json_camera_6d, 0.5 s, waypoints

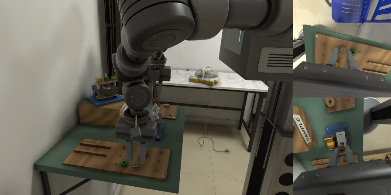R 33 -1 819, -1 94 35, 99 6 -13, 21. L -31 183 635, -2 94 35, -98 -8 18, 27. Base. Camera 435, 2 -94 -35
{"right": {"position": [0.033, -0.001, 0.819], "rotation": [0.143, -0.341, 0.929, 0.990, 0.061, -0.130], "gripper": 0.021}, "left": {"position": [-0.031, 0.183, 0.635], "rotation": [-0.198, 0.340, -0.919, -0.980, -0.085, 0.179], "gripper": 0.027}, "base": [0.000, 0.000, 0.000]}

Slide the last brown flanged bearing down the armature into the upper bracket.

{"right": {"position": [0.033, 0.008, 0.822], "rotation": [0.143, -0.342, 0.929, 0.990, 0.069, -0.127], "gripper": 0.011}, "left": {"position": [-0.030, 0.183, 0.635], "rotation": [-0.198, 0.340, -0.919, -0.980, -0.084, 0.180], "gripper": 0.027}, "base": [0.000, 0.000, 0.000]}
